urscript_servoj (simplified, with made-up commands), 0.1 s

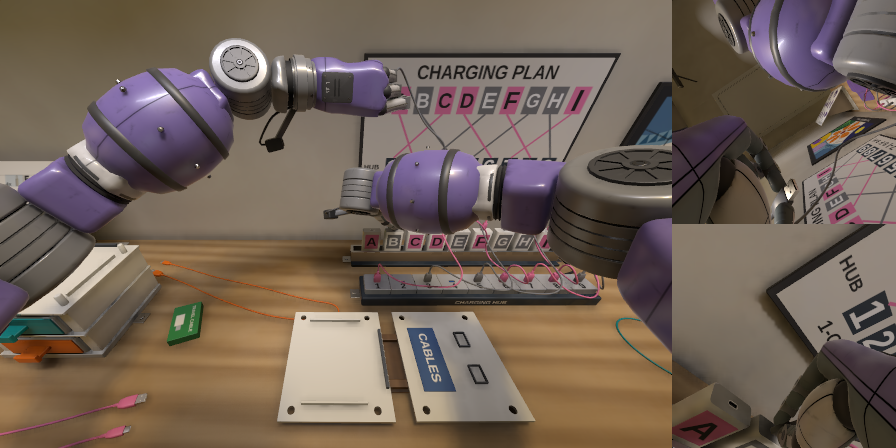R joints 130 17 -110 74 45 -83 75, 699 -141 113, 13 -44 -89, 94 -23 25, 0, tips 8 45 122, 16 57 126, 6 45 63, -10 43 55. L joints 119 26 -61 82 122 -36 -122, 639 -86 400, 79 -61 -5, 61 79 -1, 4, tips 17 -33 106, 19 -59 107, 7 -45 63, -10 -43 57. Torso joints 339. Base. Head 0 33. Camera 200 0 440, 84 0 -54, 0 -100 0
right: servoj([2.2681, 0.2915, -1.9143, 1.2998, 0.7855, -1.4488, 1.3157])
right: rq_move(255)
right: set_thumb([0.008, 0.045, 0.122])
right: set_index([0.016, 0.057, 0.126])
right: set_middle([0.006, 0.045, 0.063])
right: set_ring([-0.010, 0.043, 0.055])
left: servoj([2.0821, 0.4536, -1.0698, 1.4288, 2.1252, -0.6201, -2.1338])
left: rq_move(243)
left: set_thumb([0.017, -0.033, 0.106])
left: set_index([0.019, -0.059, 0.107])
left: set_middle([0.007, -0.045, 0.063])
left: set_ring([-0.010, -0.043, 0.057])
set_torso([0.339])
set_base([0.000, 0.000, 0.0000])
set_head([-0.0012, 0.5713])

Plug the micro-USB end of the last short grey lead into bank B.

right: servoj([2.2722, 0.3064, -1.9100, 1.3102, 0.8001, -1.4245, 1.2742])
right: set_thumb([0.017, 0.064, 0.113])
right: set_index([0.021, 0.030, 0.113])
right: set_middle([0.006, 0.045, 0.064])
right: set_ring([-0.010, 0.043, 0.056])
left: servoj([2.0818, 0.4527, -1.0701, 1.4277, 2.1250, -0.6201, -2.1343])
left: rq_move(255)
left: set_thumb([0.017, -0.036, 0.105])
left: set_index([0.019, -0.055, 0.105])
left: set_ring([-0.010, -0.042, 0.056])
